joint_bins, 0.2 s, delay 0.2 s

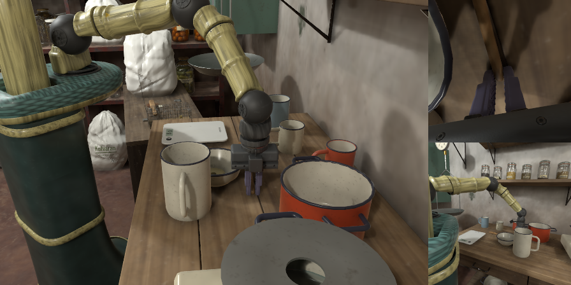R joints 65 74 -32 71 -135 -47 31, 152 -595 13, 0 0 -100, 64 -77 0, 12. Torso joints 767. Camera -470 -1008 508, 68 59 -44, 65 -76 -2

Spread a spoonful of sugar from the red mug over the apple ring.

125 107 125 136 121 112 132 26 127
